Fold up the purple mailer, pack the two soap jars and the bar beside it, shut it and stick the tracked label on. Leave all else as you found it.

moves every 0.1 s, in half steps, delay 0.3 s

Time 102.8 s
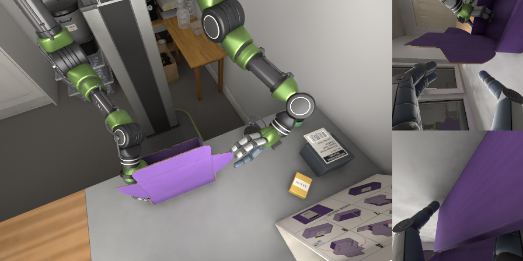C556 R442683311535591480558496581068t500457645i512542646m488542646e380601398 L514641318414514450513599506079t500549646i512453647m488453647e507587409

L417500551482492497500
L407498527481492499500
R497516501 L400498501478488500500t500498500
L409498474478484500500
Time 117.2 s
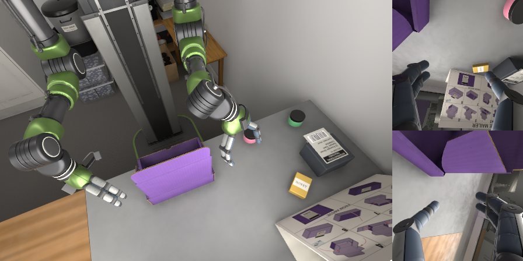C556 R426646292569565468558424472068t500457645i512542647m488542646e379602390 L522645326525590464582500557106t500562646i512439647m488439647e482602422

hold
hold
R481494527 L534500485502520501500t500496500i500505500m500504500
R461488556 L568502473504542501500t500489500i500511500m500511500
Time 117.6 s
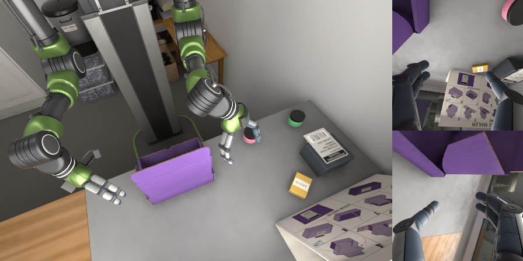C556 R425645293569564468558423472068t500457645i512542647m488542646e378602390 L522645327525590464582500557106t500562646i512439647m488439647e482602423

R447482580498498499500 L607504458504566500500t500489500i500511500m500511500
R446482582 L632510448504582500500t500497500i500502500m500502500
R462486560 L653520444504592500500t500488500i500509500m500509500
L664532442507598498500t500497500i500502500m500502500
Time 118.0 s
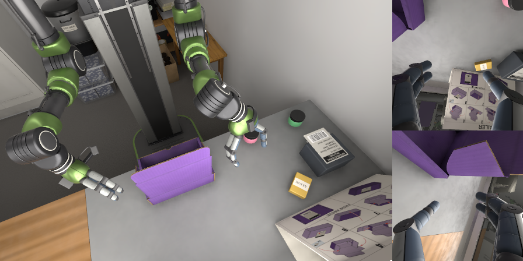C556 R420644299570564468558423472068t500457645i512542647m488542646e377602397 L530646323517591462591500541088t500553646i512448647m488448647e484601421

L665548451505598498500t500488500i500510500m500509500
L655562460503596497500t500503500i500499500m500499500
L630574480501584496500
L601572494501570496500
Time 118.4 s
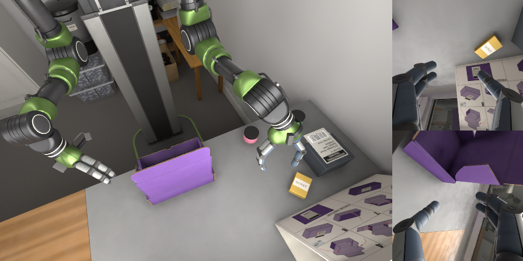C556 R416642307570564468558423473068t500457645i512542647m488542646e377601405 L554651313495593463599501488076t500546646i512453647m488453647e495598409

L561552502500546496500
L531526503499524497500
hold
R497500501
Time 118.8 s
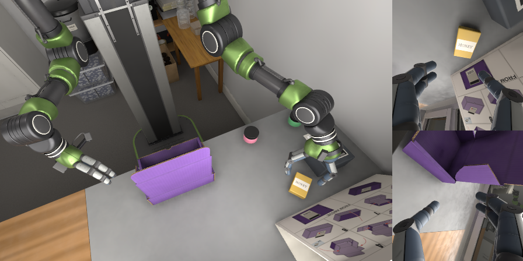C556 R416642307570564468558423473068t500457645i512542647m488542646e377601405 L572663310480593470585501448080t500549646i512452647m488452647e511590399

hold
hold
hold
hold
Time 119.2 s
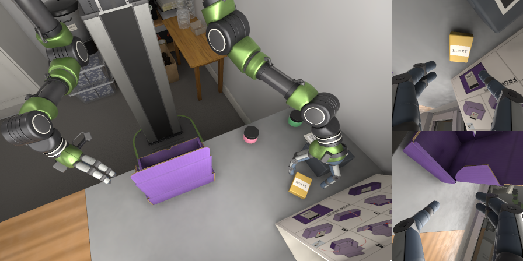C556 R416642307570564468558423473068t500457645i512542647m488542646e377601405 L574664310480593470583500445081t500549646i512452647m488452647e513589398

R497498503 L497496503
hold
hold
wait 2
L499518502503500497500
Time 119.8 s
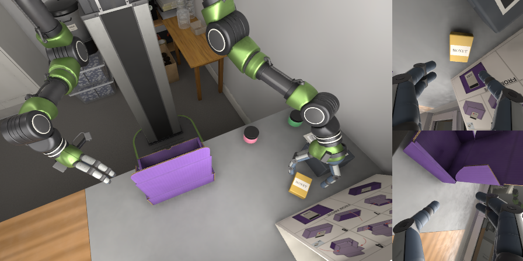C556 R416642307570564468558423473068t500457645i512542647m488542646e377601405 L573664310480593470583500445081t500549646i512452647m488452647e513590398

L502538501508500495500
L502558501512500492500
L503568499514500491500
L500570500514500491500
L498562499513500490500
